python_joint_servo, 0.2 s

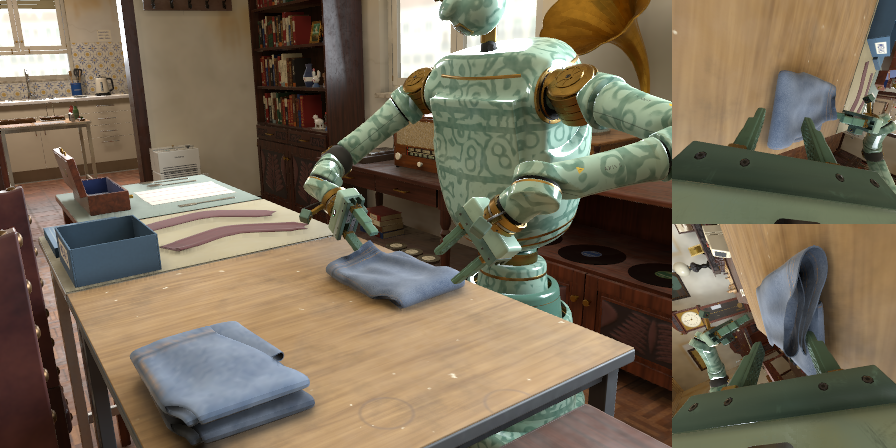R joints 59 30 -66 95 110 -51 53, 496 37 64, 2 88 -47, -1 -47 -88, 58. L joints 61 77 -64 106 129 -57 31, 495 297 88, 26 -65 -72, -1 -74 67, 51. Torso joints 235. Base. Camera 1180 1042 443, -50 -82 -27, -85 53 -4
right.servo_j([1.035, 0.520, -1.145, 1.664, 1.924, -0.890, 0.917])
right.gripper.move(0.058)
left.servo_j([1.069, 1.339, -1.109, 1.848, 2.255, -0.991, 0.550])
left.gripper.move(0.051)
torso.move(0.235)
base.move(0.000, 0.000, 0.000)

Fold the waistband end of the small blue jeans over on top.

right.servo_j([1.039, 0.506, -1.151, 1.658, 1.909, -0.883, 0.929])
